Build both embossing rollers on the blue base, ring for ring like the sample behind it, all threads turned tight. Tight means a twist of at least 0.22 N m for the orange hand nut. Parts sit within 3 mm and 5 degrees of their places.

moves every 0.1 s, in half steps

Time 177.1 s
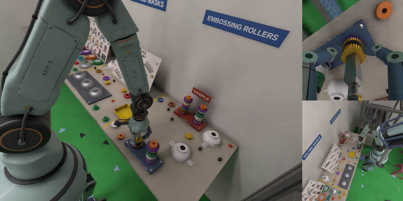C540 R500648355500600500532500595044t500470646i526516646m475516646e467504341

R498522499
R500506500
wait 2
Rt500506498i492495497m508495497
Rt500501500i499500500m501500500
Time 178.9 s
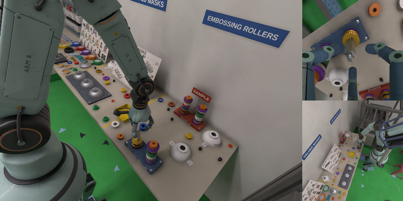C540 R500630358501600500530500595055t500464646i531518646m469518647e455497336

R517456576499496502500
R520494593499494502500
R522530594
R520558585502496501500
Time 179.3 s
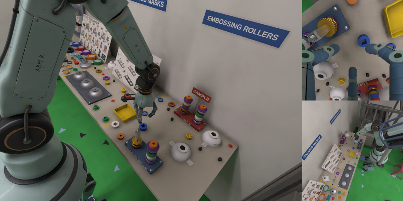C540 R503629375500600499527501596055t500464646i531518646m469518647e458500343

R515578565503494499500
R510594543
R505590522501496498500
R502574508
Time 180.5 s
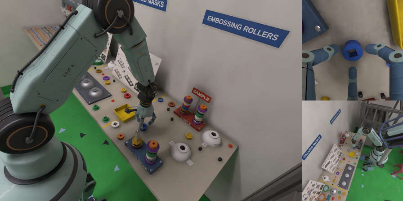C540 R506656386500600500524500597055t500464646i531518646m469518647e474517359

R502530501
R500524500
hold
hold
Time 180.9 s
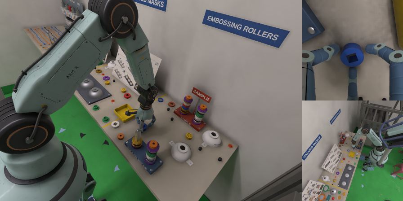C540 R506660386500600500524500597055t500464646i531518646m469518647e476520361

hold
Rt500505500i496498500m504497500
hold
Rm504497500
Rt500504500i496498500m504498500
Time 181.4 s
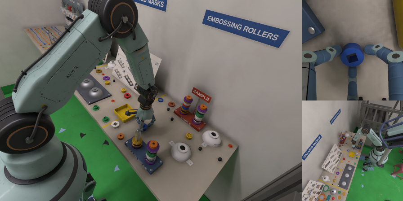C540 R506660386500600500524500597048t500468646i528516646m472516647e476520361

Rt500504500i496498500m504498500
Rt500504500m504498500
Rt500502500i499499500m504498500
Rt500503499i496498499m504498498
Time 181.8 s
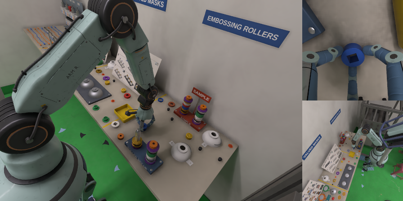C540 R506660386500600500524500597041t500472647i525515647m476514647e476520361

Rt500508497i490494496m510494496
Rt500513495i483491493m516491493
R500490500i483490493m516491493
R500470500i484491493
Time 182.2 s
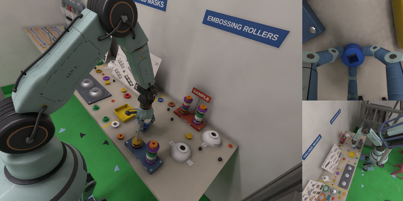C540 R506659386500600500524500597038t500473646i524514646m477513646e476519360

R499444497
R499422497500498500500m516491493
R498408492500496500500
R497404483499494502500
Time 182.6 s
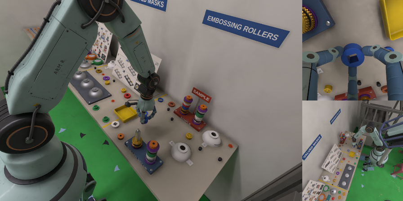C540 R506641385500600500522500598038t500473646i524514646m477513646e468509353

R494408472499494502500
R491416458500494500500
R487426443500494500500
R482440429499494502500
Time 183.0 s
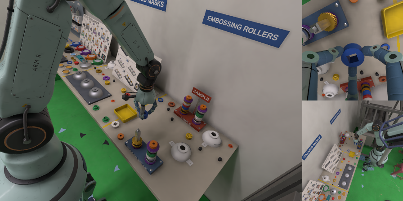C540 R504625376500600501518499598038t500473646i524514646m477513646e456498341

R480458417499494502500
R479478412497494501500
R482498426497494501500
R488516453
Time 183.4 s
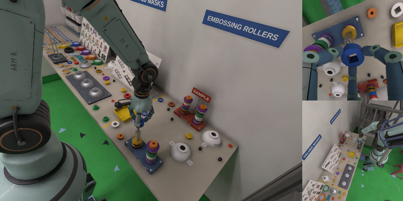C540 R500620357500600501513499599038t500473646i524514646m477513646e447493331

R495520478498498499500
R498512492
hold
R500500500
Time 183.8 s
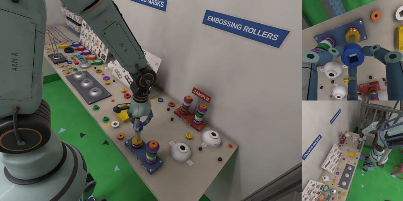C540 R499622356500600500512500599038t500473646i524514646m477513646e448493331

hold
hold
R500510500
R498522499
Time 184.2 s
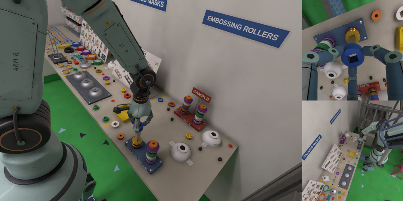C540 R499623356500600500512500599038t500473646i524514646m477513646e448494332

R499526497502498501500
R500526500
R500528500500500500500
R500534500
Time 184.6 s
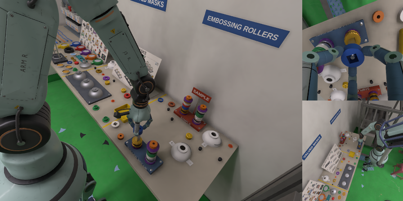C540 R499630355500600500511500599038t500473646i524514646m477513646e453496334

R500550500
R498564499
R498562499
R498548499
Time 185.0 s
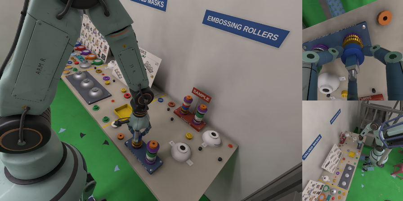C540 R499642356499600500511500599038t500473646i524514646m477513646e463501339

R498526499
R498508499
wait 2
Rt500506498i492495497m508495497
Rt500499500i500499500m501500500
Rt500498500i502501500m498501500
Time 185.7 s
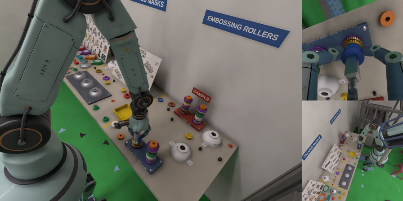C540 R499645355500600500511500599040t500473646i524514646m476514646e466503340

Rt500496500i504502500m497502500
Rt500491500i508504500m492505500
Rm491505499
Rm494503500
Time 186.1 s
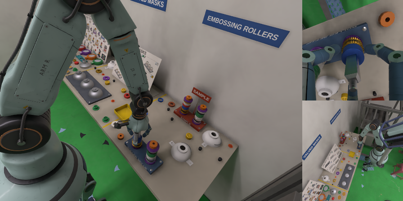C540 R499645355499600500511500599055t500464646i531518646m469518647e466503340

Rm498501500
R500488500
R500466500
R498440506
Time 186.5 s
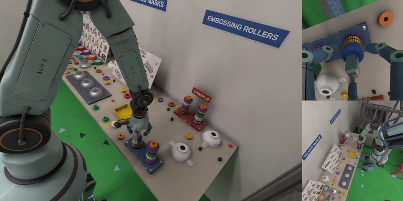C540 R499641355500600500511500599059t500463646i533519646m467519646e463501339

R497418515500496500500
R492416538500494500500
R486434565500494500500
R482458586500492500500
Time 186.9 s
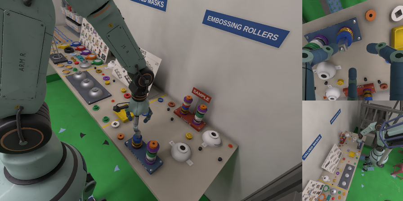C540 R497624363500600500508500600059t500463646i533519646m467519646e450495335

R478482598500492500500
R477496604501492503500
R477500604501492503500
R478500603502494501500
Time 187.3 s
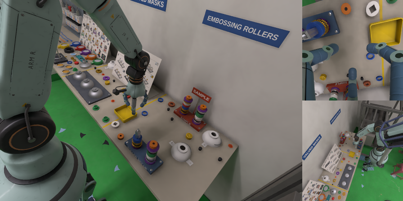C540 R492622385500600499502501600059t500463646i533519646m467519646e450497342

R476502602503494499500
R476502602503492499500
R477500604502492501500
R477500604502492501500
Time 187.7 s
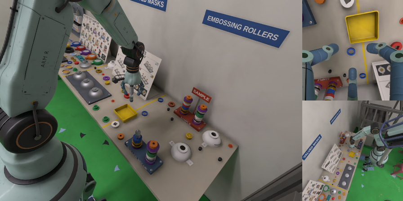C540 R487622408500600499496501600059t500463646i533519646m467519646e451501353

R477502604502492501500
R477506600502492501500
R477510600502494501500
R478520598503494499500
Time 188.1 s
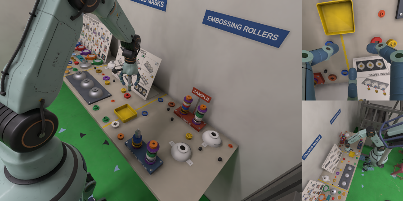C540 R481623430500600499491501600059t500463646i533519646m467519646e452509366

R479536594503492499500
R481554583502492501500
R485574569502492501500
R489588550503492499500
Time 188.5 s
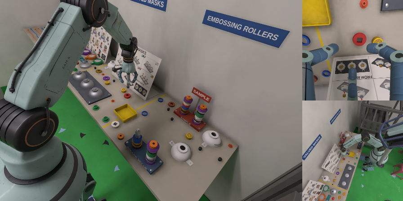C540 R477634449499600499485501599059t500463646i533519646m467519646e453522381

R494596532501492498500
R496588517
R498572506
R500544500503498499500
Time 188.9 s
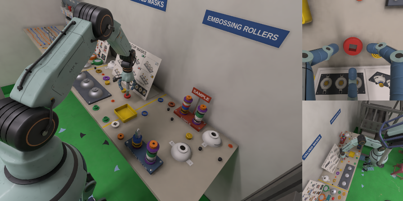C540 R475653453500600499482501598059t500463646i533519646m467519646e454535390

R501520498
hold
R500500500
hold
R501506503
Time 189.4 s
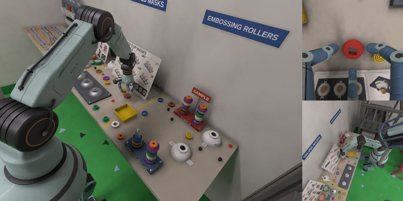C540 R476655453500600500481500598059t500463646i533519646m467519646e455536390

R502520504
R501530506
R501530503
R500522500
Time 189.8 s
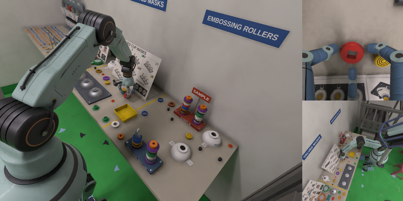C540 R476661454500600500481500598059t500463646i533519646m467519646e455540393

hold
hold
hold
Rt500504500i496498500m504498500
hold
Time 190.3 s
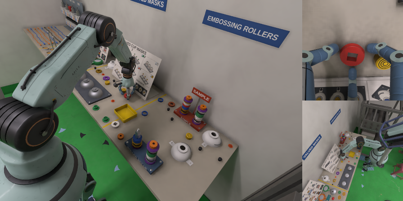C540 R476662454500600500481500598058t500463646i532518646m468519647e456540393

Rt500504500i496498500m504498500
Rt500504500i496498500m504498500
Rt500504500i496498500m504498500
Rt500499500i496498500m504498500
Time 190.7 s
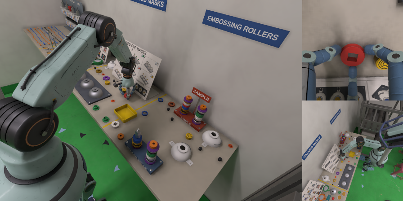C540 R476662454500600500481500598049t500467646i528516646m472516646e456540393

Ri501500500m504498500
Rt500502499i497498499m503498499
Rt500509498i491494497m509495497
Rt500514496i484491494m514492494
R500488500t500514496i483490493m516491493
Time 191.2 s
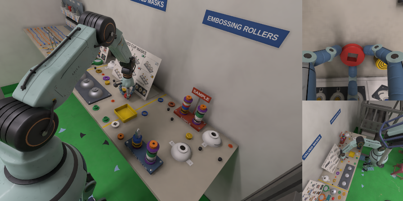C540 R476662454500600500481500598044t500469646i526516646m475515646e456540393

R500464500
R499436497
R502410494499498502500
R505398484499496502500
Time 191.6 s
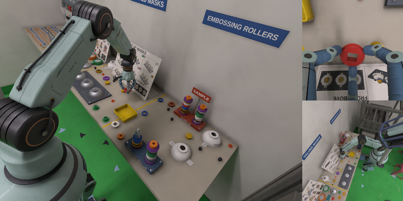C540 R476646453500600500480500598044t500469646i526515646m475515646e454532388

R508400469500496500500
R510408452500494500500
R514418435
R520434419497496501500
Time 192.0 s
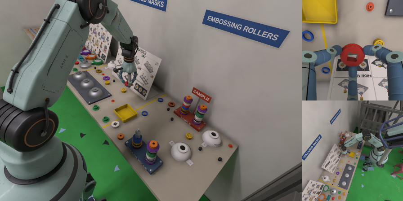C540 R479627442500600501476499597044t500469646i526515646m475515646e453517376

R522454409497494501500
R523472400500494500500
R523486396500494500500
R523494396
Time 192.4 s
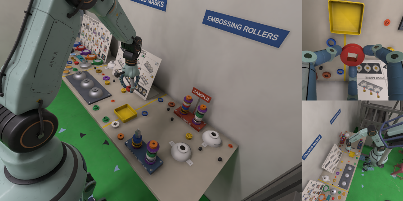C540 R484622420500600501472499596044t500469646i526515646m475515646e452506361

R525498397497496501500
R523498396497494501500
R523498396498494499500
R524500394498494499500
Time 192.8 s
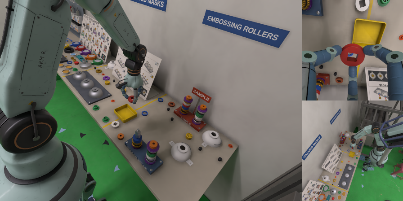C540 R490622397499600501468499595044t500469646i526515646m475515646e451499348

R523500396
R523498396498496499500
R523498396498494499500
R525500397497494501500
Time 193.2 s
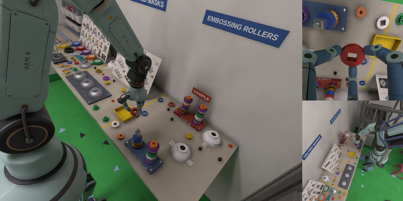C540 R495622374499600501464499593044t500469646i526515646m475515646e449495338

R525500397497496501500
R520504412498496499500
R514508435
R509508461
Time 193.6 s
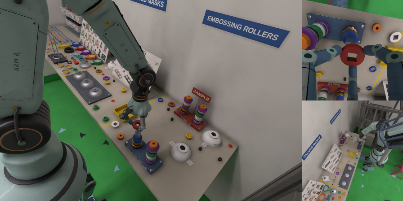C540 R499623357499600501462499593044t500469646i526515646m475515646e448494332

R505504484
R502502497497498501500
hold
R500498500498500499500
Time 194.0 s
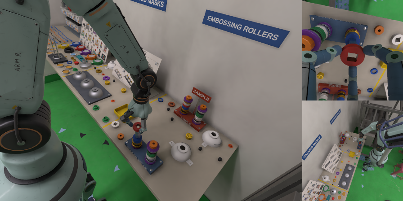C540 R499624356499600500461500592044t500469646i526515646m475515646e449494332

hold
hold
R502510501
R502518501
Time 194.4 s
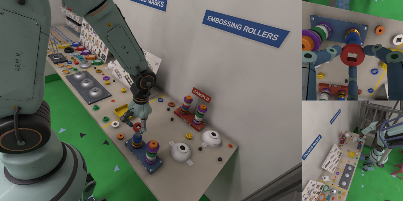C540 R499625356500600499462500592044t500469646i526515646m475515646e450494332

R502522501501500498500
R502520501
R500522500
R499524502
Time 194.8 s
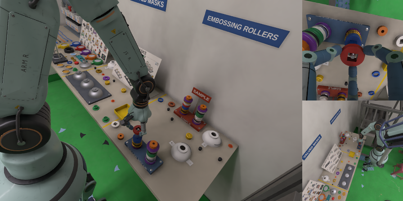C540 R500630356500600500462500592044t500469646i526515646m475515646e453496334

R499534502
R500542500
R500542500
R500536500
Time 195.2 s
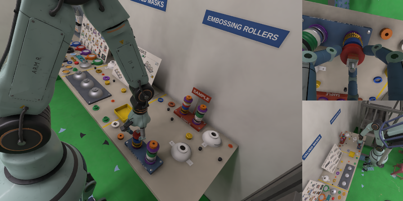C540 R500639356500600500462500592044t500469646i526515646m475515646e460499338

R500520500
hold
Ri483491493m515492494
hold
R500500500t500510497i487493496m512494496
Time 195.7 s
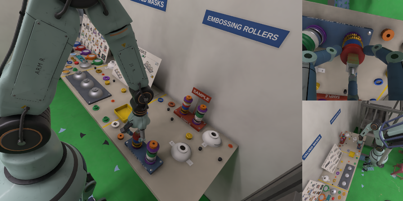C540 R500641356500600500462500592044t500469646i526516646m475515646e462501339

Rt500503499i496497499m504498499
Rt500499500i501500500m499500500
Rt500497500i503501500m497501500
Rt500496500i503502500m497502500
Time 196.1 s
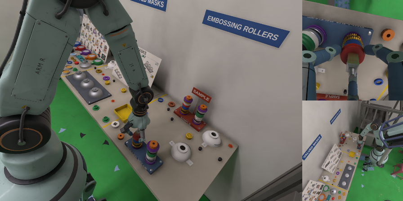C540 R500641356500600500462500592048t500467646i528517647m473516646e463501339

hold
Rt500499500m497502500
Ri501500500
R500496500i501500500m498501500
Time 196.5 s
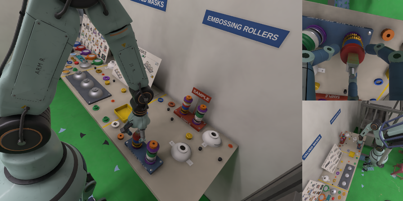C540 R500640356500600500462500592054t500465646i530518647m470518646e462501339

R500480500t500499500
R500458500502500501500m499500500
R500434500
R500422500
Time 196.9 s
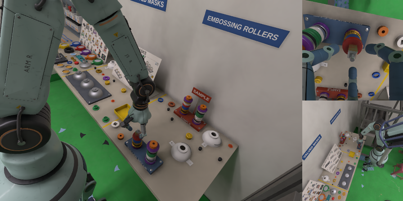C540 R500629356500600501462499592055t500464646i531518647m469518646e455497335

R500430500
R501450498
R501474498
hold
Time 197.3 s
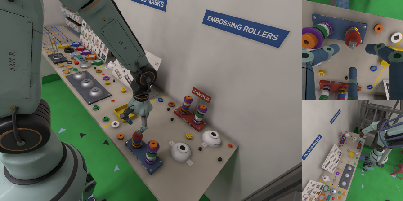C540 R500620356500600501462499592055t500464646i531518647m469518646e446493331

hold
hold
B500501500
B500504500
B501509500
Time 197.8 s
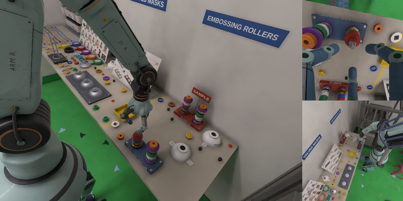C540 R499620356500600501462499592055t500464646i531518647m469518646e446493331

B502515500
B502519500
B502523500
B503527500
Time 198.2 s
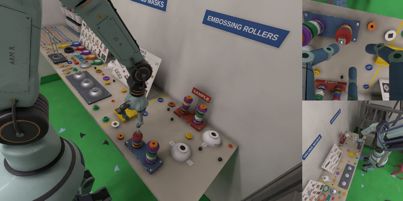C540 R495620362500600501462499592055t500464646i531518647m469518646e442493338

B503530501
B503532501
B504535500
B504536500
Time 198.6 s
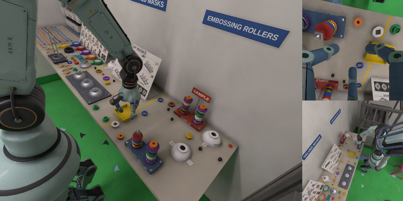C540 R486620374500600501461499592055t500464646i531518647m469518646e433493349

B504537500
B504537500
B504536500
B504534501
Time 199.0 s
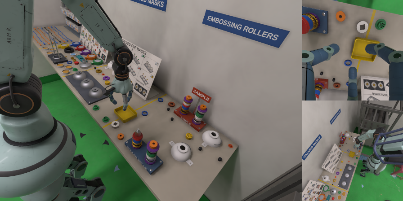C540 R476620388500600501461499592055t500464646i531518647m469518646e424493362

B503533501
B503531500
B503527500
B503524500
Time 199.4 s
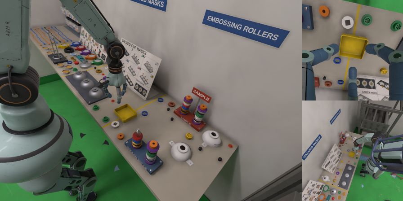C540 R468620399500600501461500592055t500464646i531518647m469518646e416493373

R503500499 B502520500
B501515500
B501510500
B501506500
